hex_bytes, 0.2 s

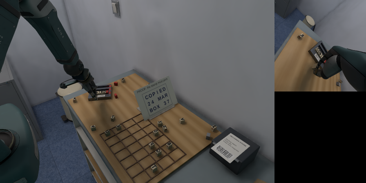R -247 577 792, 29 95 -9, -12 13 98, 8, tips 15 30 124, 15 62 125, 6 44 72. Base. Camera 655, -4 58 81, 100 6 0

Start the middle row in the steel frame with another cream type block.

84DA7679C86C8C3813F3F80C7F8807800800800800800800800800800
